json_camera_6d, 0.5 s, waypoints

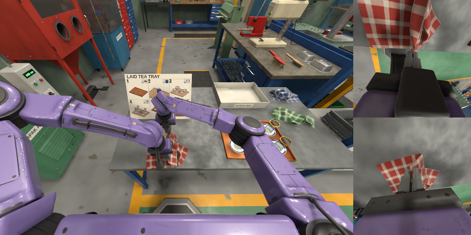R -48 69 660, 7 65 76, 100 -6 -4, 10. L -43 185 565, 25 62 74, 97 -17 -18, 3. Base. Head 0 50. Camera 1451, 0 -64 -77
{"right": {"position": [-0.048, 0.069, 0.660], "rotation": [-0.025, -0.759, 0.650, 0.997, -0.063, -0.035], "gripper": 0.010}, "left": {"position": [-0.043, 0.185, 0.565], "rotation": [-0.021, -0.763, 0.646, 0.969, -0.175, -0.175], "gripper": 0.003}, "base": [0.000, 0.000, 0.000], "head": [0.002, 0.872]}

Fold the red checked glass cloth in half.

{"right": {"position": [-0.122, 0.098, 0.690], "rotation": [-0.025, -0.761, 0.648, 0.991, -0.103, -0.083], "gripper": 0.006}, "left": {"position": [-0.117, 0.216, 0.596], "rotation": [-0.020, -0.761, 0.648, 0.911, -0.281, -0.302], "gripper": 0.004}, "base": [0.000, 0.000, 0.001], "head": [0.003, 0.872]}
